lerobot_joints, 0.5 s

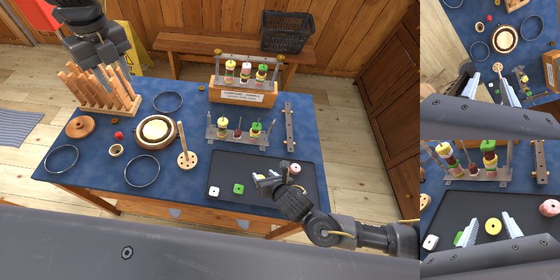R joints 25 40 -91 118 38 -59 -140, 419 -154 66, 67 22 -71, 31 -95 0, 53. L joints 134 36 -127 118 -66 26 -142, 466 279 421, 0 0 -100, 78 -62 0, 44. Torso joints 875. Base. Head 7 58. Camera 118 8 756, 53 6 -85, 12 -99 0
{"right_j1.pos": 25.3, "right_j2.pos": 40.0, "right_j3.pos": -91.2, "right_j4.pos": 117.7, "right_j5.pos": 38.2, "right_j6.pos": -58.7, "right_j7.pos": -140.4, "right_grip.pos": 48, "left_j1.pos": 133.8, "left_j2.pos": 35.8, "left_j3.pos": -127.1, "left_j4.pos": 117.9, "left_j5.pos": -66.2, "left_j6.pos": 26.4, "left_j7.pos": -142.3, "left_grip.pos": 40, "t1.pos": 874.7, "forward.pos": 0.0, "left.pos": 0.0, "turn_left.pos": 0.0, "pan.pos": 7.0, "tilt.pos": 58.0}

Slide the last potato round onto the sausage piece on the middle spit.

{"right_j1.pos": 24.9, "right_j2.pos": 39.9, "right_j3.pos": -91.3, "right_j4.pos": 116.4, "right_j5.pos": 37.5, "right_j6.pos": -57.6, "right_j7.pos": -139.4, "right_grip.pos": 48, "left_j1.pos": 133.8, "left_j2.pos": 35.8, "left_j3.pos": -127.1, "left_j4.pos": 117.9, "left_j5.pos": -66.2, "left_j6.pos": 26.4, "left_j7.pos": -142.3, "left_grip.pos": 40, "t1.pos": 874.6, "forward.pos": 0.0, "left.pos": 0.0, "turn_left.pos": 0.0, "pan.pos": 6.9, "tilt.pos": 58.0}
